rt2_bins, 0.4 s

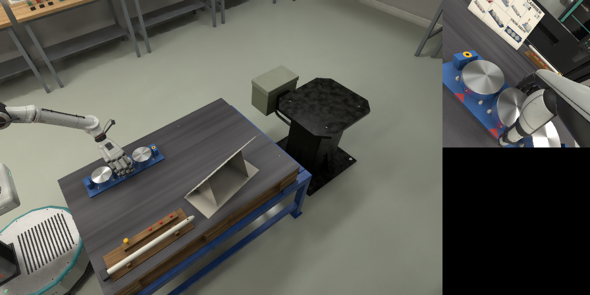R 717 -141 208, -2 -1 -100, 20 -98 0, 130, tips 21 -9 177, 30 142 178, 6 142 178, -18 143 173, -38 137 151. Base. Camera 628 -1355 1543, 35 54 -76, 80 -59 -5

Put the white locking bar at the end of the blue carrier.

0 128 128 169 128 128 128 13 128 128 128 128 128 128 128 128 128 128 128 128 128 128 128 128 128 128
